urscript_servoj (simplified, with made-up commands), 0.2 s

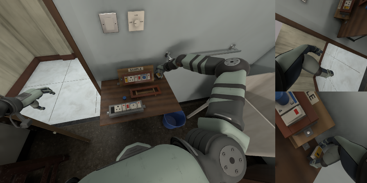R joints 114 53 40 81 27 -3 -63, 606 -379 881, 2 0 -100, 99 11 2, 58, tips 13 4 105, 20 75 106, 5 75 105, -9 34 56. L joints 169 23 -29 126 -28 1 -63, 479 321 1041, 32 7 -94, -83 50 -25, 66, tips 12 0 104, 19 -79 105, 5 -79 105, -9 -34 55. Torso joints 708. Base. Head -19 54. Camera 123 -24 1431, 55 -19 -81, -32 -95 0
right: servoj([1.9957, 0.9185, 0.7044, 1.4066, 0.4731, -0.0573, -1.1026])
right: rq_move(71)
right: set_thumb([0.013, 0.004, 0.105])
right: set_index([0.020, 0.075, 0.106])
right: set_middle([0.005, 0.075, 0.105])
right: set_ring([-0.009, 0.034, 0.056])
left: servoj([2.9462, 0.3930, -0.5031, 2.1966, -0.4805, 0.0215, -1.1052])
left: rq_move(45)
left: set_thumb([0.012, 0.000, 0.104])
left: set_index([0.019, -0.079, 0.105])
left: set_middle([0.005, -0.079, 0.105])
left: set_ring([-0.009, -0.034, 0.055])
set_torso([0.708])
set_base([0.000, 0.000, 0.0000])
set_head([-0.3275, 0.9465])

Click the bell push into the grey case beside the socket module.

right: servoj([1.9937, 0.9072, 0.7032, 1.3959, 0.4840, -0.0672, -1.0975])
right: rq_move(69)
right: set_thumb([0.012, 0.004, 0.105])
right: set_index([0.019, 0.075, 0.105])
right: set_middle([0.005, 0.076, 0.105])
left: set_thumb([0.013, 0.000, 0.104])
left: set_index([0.019, -0.078, 0.105])
left: set_ring([-0.009, -0.034, 0.056])
set_base([0.000, 0.000, 0.0003])
